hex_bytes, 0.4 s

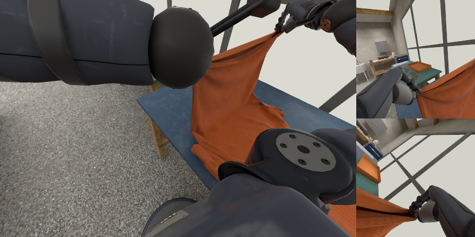R 415 155 614, 16 73 67, -18 -64 74, 0, tips 14 42 125, 23 49 125, 7 52 126, -10 43 56, -22 42 51. L 47 154 333, 36 76 54, 35 43 -84, 0, tips 12 -43 123, 22 -43 123, 7 -54 126, -10 -43 56, -22 -42 51. Base. Head -35 50. Camera 1323, 0 77 64, 100 0 0

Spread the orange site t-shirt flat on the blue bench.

9B5827A768A781A7AAFFF80080080080080080080080080080080080080080080060D70AA007627FE7A3FFF800800800800800800800800800800800800800800800800800800800800
